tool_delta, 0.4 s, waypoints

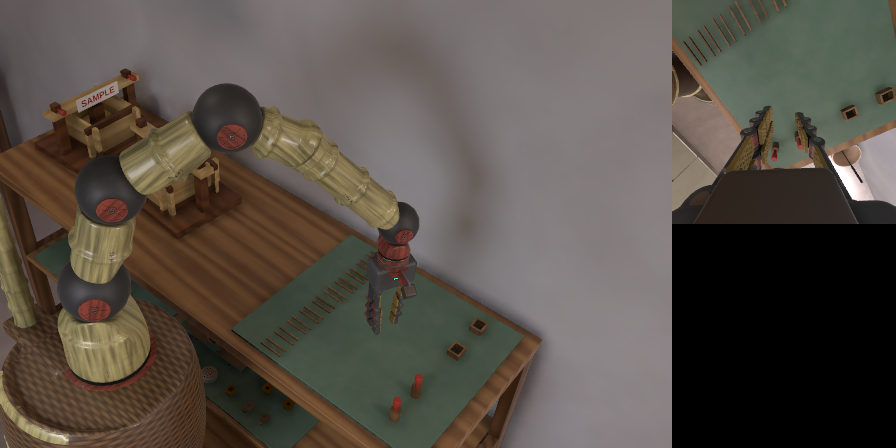R 168 1197 1063, 0 100 1, 91 0 41, 36. Base. Camera 2161, 3 66 75, 100 -5 0

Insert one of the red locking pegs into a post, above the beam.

R388540533500500507500 B500500500
